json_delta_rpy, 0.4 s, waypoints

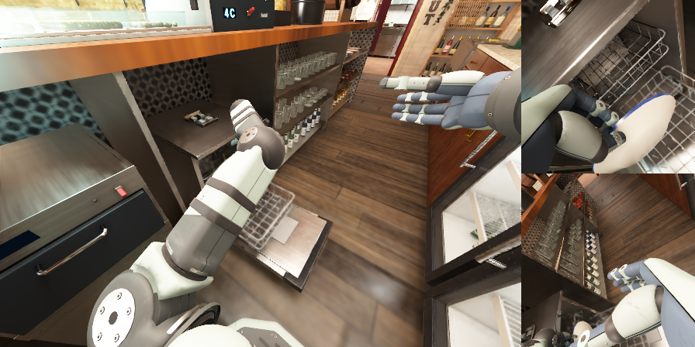R 462 46 1056, 23 95 -19, 86 -29 -42, 81, tips 13 -10 103, 18 89 104, 3 90 105, -11 90 102. L 582 466 703, 18 -18 -97, -5 -98 17, 0, tips 13 -31 103, 20 -41 104, 5 -40 104, -9 -37 47. Camera 122 50 1141, 60 44 -67, 59 -81 0

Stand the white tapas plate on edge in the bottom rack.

{"right": {"position": {"x": -0.5, "y": -0.5, "z": -96.2}, "rotation": {"roll": 0.1, "pitch": -0.1, "yaw": 0.0}}, "left": {"position": {"x": -2.1, "y": -1.5, "z": -103.7}, "rotation": {"roll": -1.4, "pitch": -0.3, "yaw": 0.4}, "thumb": {"thumb_x": 2.6, "thumb_y": -21.5, "thumb_z": -10.1}, "index": {"index_x": -4.0, "index_y": 15.1, "index_z": -9.0}, "middle": {"middle_x": -1.0, "middle_y": 12.6, "middle_z": -8.7}, "ring": {"ring_x": 0.0, "ring_y": 0.4, "ring_z": 0.3}}}
